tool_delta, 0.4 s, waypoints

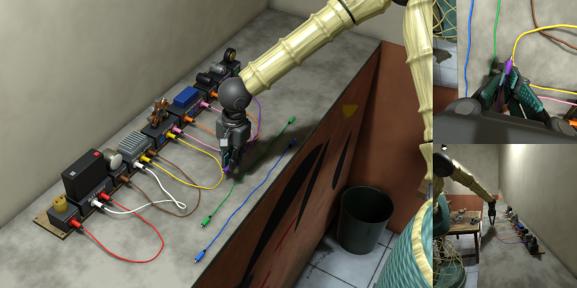R 46 979 1007, -1 100 0, -80 -1 60, 10. Base. Camera 2053, 0 67 74, 100 0 0

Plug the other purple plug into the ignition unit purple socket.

R439566476500500570490 B500500500
